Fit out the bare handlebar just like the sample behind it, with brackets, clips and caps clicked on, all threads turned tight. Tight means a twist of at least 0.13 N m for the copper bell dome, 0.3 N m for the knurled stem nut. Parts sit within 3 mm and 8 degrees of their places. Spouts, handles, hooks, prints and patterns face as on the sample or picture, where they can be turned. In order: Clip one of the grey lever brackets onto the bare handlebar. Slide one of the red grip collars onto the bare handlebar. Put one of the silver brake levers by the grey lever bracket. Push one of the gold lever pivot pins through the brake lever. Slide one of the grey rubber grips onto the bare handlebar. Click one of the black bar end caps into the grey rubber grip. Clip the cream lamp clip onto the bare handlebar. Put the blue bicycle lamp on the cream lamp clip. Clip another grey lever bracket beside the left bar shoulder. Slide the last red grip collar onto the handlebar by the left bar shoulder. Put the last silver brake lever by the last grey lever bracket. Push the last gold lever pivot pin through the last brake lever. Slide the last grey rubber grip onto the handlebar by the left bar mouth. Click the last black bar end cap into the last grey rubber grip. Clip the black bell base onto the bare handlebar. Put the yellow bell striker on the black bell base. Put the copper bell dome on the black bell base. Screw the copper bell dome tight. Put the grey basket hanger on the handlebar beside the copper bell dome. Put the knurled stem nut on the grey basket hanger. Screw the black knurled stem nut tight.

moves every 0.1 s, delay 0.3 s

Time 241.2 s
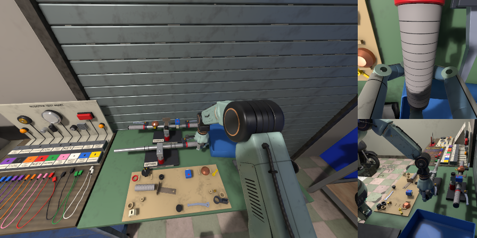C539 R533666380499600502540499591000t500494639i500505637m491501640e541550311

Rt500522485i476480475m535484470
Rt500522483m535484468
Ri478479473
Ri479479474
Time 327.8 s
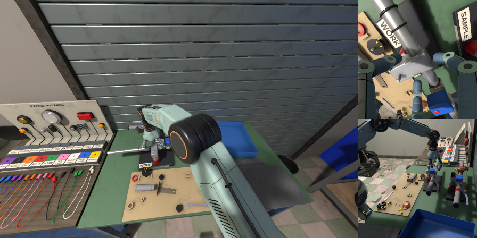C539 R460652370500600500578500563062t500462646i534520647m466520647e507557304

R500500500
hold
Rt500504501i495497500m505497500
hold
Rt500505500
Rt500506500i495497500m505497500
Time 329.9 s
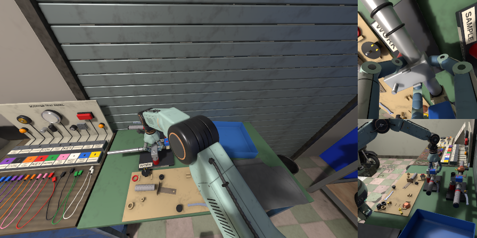C539 R460656370500600500578500562039t500473646i525514646m477514646e507560305

R526498504500502499500
R529498504500502499500t500537482i461485475
R530498505500502498500
R526497505500502498500
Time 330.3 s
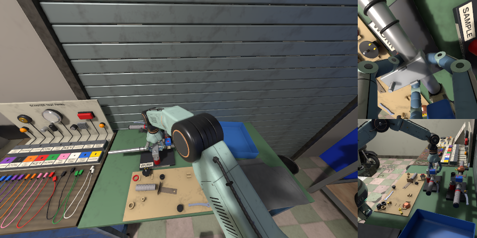C539 R464656371499600500580501560040t500466647i527507646m479507645e510558305

R523497505
R521497505501501499500
R517497504501501499500
hold
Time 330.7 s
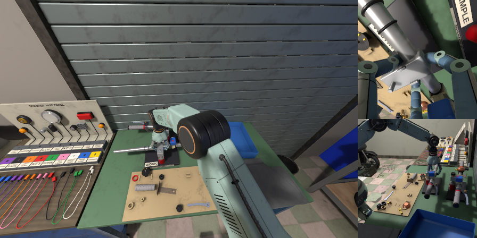C539 R470656372499600499582501557040t500466647i527506646m479508645e513556306

hold
hold
R501499500500500500500
hold
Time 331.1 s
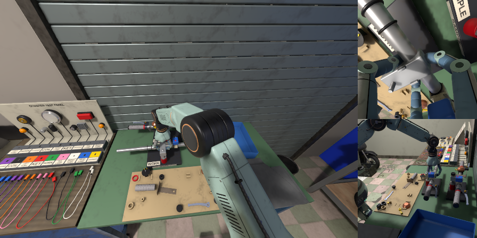C539 R474656373499600499583501556040t500466647i527506646m479508645e515555306

hold
R503499501
R500500500500500500500
hold
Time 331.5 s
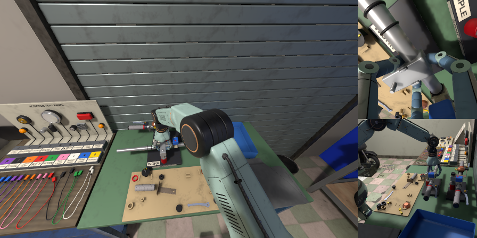C539 R473656373499600499583502556039t500469646i527509646m479511645e514555307

Rt500533484i462482474m533480475
hold
Rt500531485i463482476m532481477
Rt500516494i480491491m517490491
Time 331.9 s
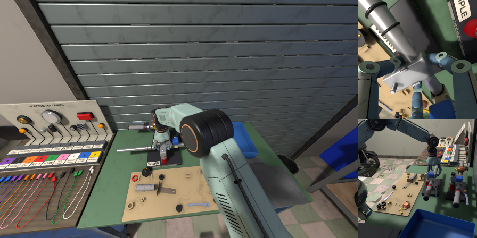C539 R473656373499600499583502556039t500470646i527510646m479512645e514555307

Rt500499500i500500501m500500501
Rt500498500i502501500m498501500
Rt500496500i503502500m497502500
Rt500491500i507506500m489507500
Rt500490500i507508500m487508500
Rt500493500i504507500m490506500
Rt500499500i501504500m496502500
Rt500502500
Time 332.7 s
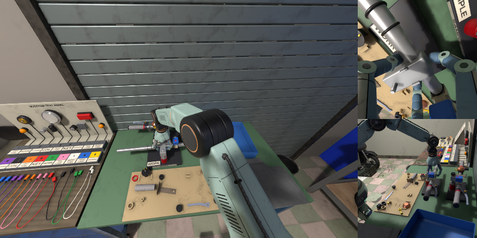C539 R473656373499600499583501556054t500463647i532514647m472516646e514555307

Rt500503500i499500500m501500500
R503488501500500499500i499500500
R506470502501500498500
R506458502501500499500
R503459501
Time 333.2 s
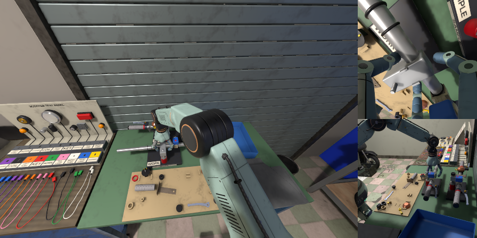C539 R473656373499600499583501556063t500460647i534519647m465520646e514555307

R501471501
R500487500
R500498500
hold
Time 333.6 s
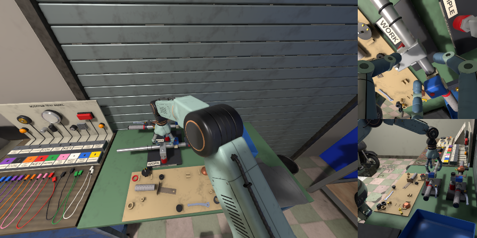C539 R475643374500600500583500556062t500461647i534519647m466520646e517549303

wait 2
B500503500
B500506501
B500510501
B500513502
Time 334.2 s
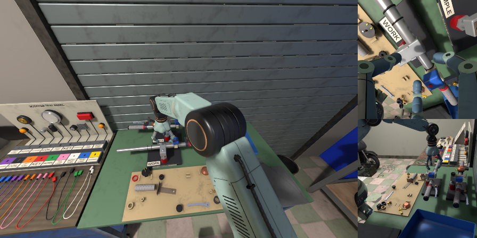C539 R475638374500600500583500556062t500461647i534519647m466520646e517548302

B499515502
B499518503
B499521503
B500524503
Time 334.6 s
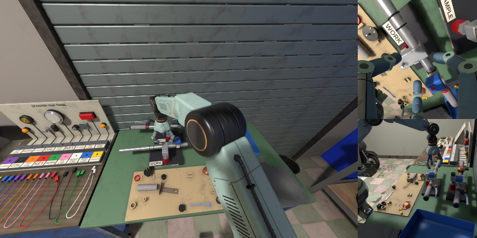C539 R475638374500600500583500556062t500461647i534519647m466520646e517548302

B500527503
B499529504
B499531505
B499532505
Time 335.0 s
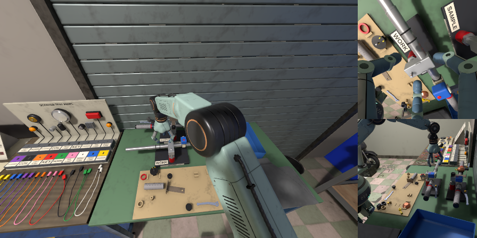C539 R475638374500600500583500556062t500461647i534519647m466520646e517548303

B499534505
B499536505
B499537505
B499537505
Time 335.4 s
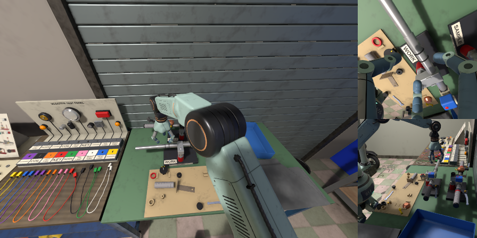C539 R475638374500600500583500556062t500461647i534519647m466520646e517548303

B498538505
B498539505
B499539505
B499540506
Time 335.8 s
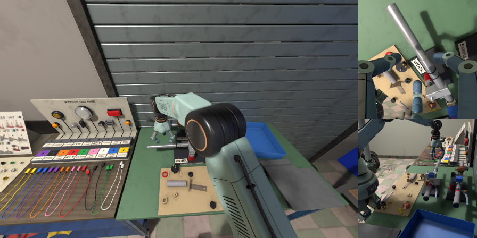C539 R476638374500600500583500556062t500461647i534519647m466520646e517548302

B499540506
B499539505
B499538505
B499537505
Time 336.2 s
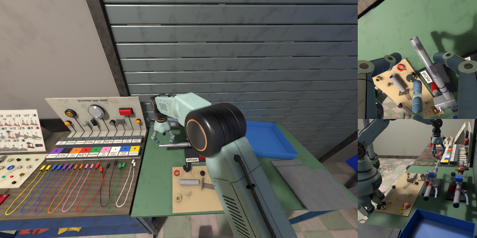C539 R475638374500600500583500556062t500461647i534519647m466520646e517548302

B499536505
B499534505
B499533505
B499531505
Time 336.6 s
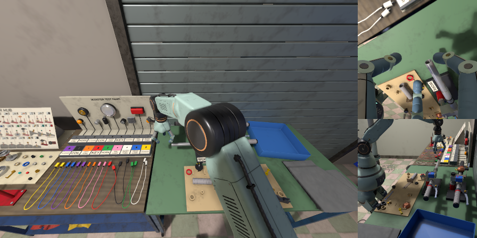C539 R476638374500600500583500556062t500461647i534519647m466520646e517548302

B499528504
B499527503
B499524503
B499521503
